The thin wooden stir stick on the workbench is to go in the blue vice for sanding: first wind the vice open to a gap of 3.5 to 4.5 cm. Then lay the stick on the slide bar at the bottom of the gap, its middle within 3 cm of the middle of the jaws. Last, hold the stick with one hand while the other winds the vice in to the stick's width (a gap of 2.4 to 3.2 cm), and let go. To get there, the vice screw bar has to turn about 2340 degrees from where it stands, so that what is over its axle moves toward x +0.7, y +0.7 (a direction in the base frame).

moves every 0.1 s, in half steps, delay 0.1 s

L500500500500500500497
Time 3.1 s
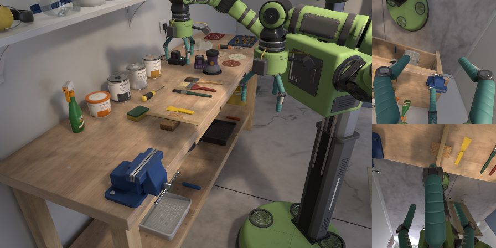C531 R494595527500600500464500593102e537551580 L551593433500600500536500407101e612550402

L496506501502498503500
L490516503507494505491
L479534506513488510500
L469550509521482514493
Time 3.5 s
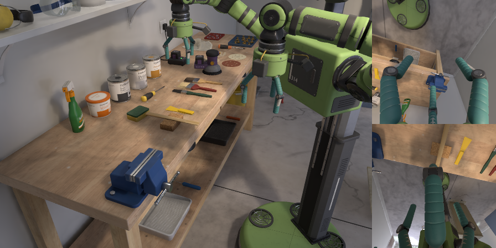C531 R494595527500600500464500593102e537551580 L550595433498600502538503407092e613551402

L459560512525476519500
L453566511529474521493
L450564511530474522500
L451564508531474524493e516544472
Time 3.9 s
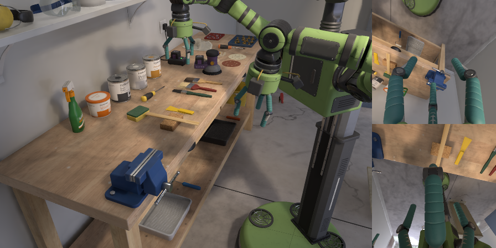C531 R494595527500600500464500593102e537551580 L543605435486598516549521415078e613557397

L449560507530472525500
L450558504530472525493
L450556504529472523500
L447554501530472522493
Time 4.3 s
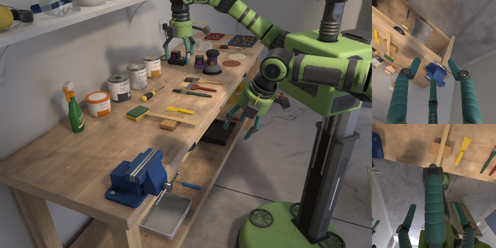C531 R494595527500600500464500593102e537551580 L534616436468590530557543430064e616565392

L448554498530474522500
L448552495531474524493
L448550492530474525500
L449546490530472525493
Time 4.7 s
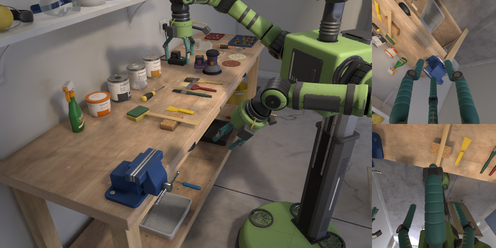C531 R494595527500600500464500593102e537551580 L524626436451578539560562450049e617574389

L450544488529472523500
L450544486529472523493
L451544483529472523500e492536496
L453544479530472525494e490536497
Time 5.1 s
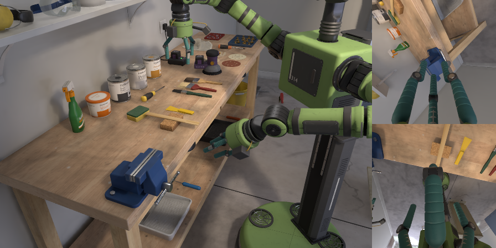C531 R494595527500600500464500593102e537551580 L516634434434563542557577472035e617581387

L453542476530472525500e489534499
L456542473530472522493e482542499
Re499500498 L457540471530472522500e481548502
L457540468530472522493
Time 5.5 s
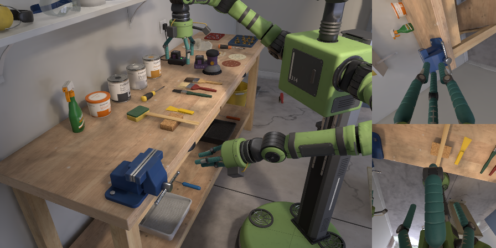C531 R494595527500600500464500593102e537551580 L507641430420545539548588496021e615588387

L459540464529472523500
L460540462529472523494
L465542462529472523500
L466542460530472525493
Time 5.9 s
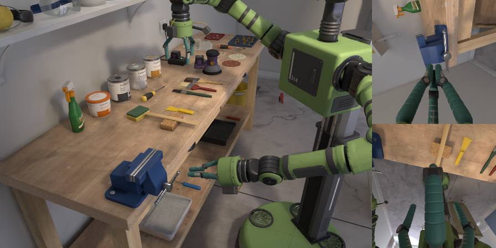C531 R494595527500600500464500593102e537551580 L500648424409527531534592520006e612598388

L468540459529474523500
L471538459527476522500
L470528468524478517500
L466520479520480515500
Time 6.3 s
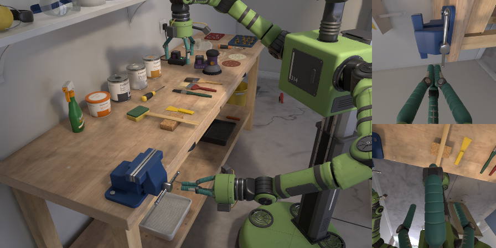C531 R494595527500600500464500593102e537551580 L495655417402509520516590539001e607609391

L463508491516484510500
L466506499512490509500
L476502501507494505500
L487500500
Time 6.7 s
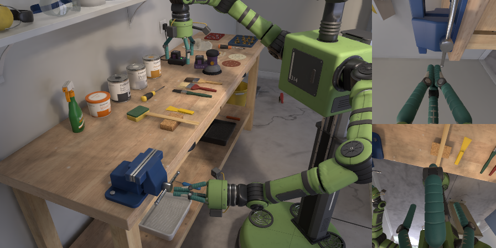C531 R494595527500600500464500593102e537551580 L488657415401501511506587549001e602616395

hold
hold
hold
L498500501
L488500501
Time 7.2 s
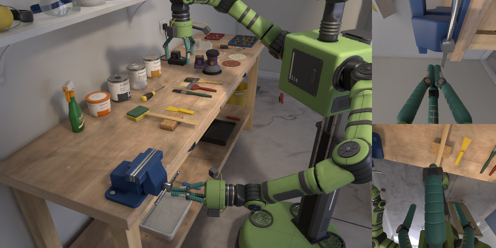C531 R494595527500600500464500593102e537551580 L488657415401500511505587549001e600617397

L477498503
L464496506
L454496506
L454496506
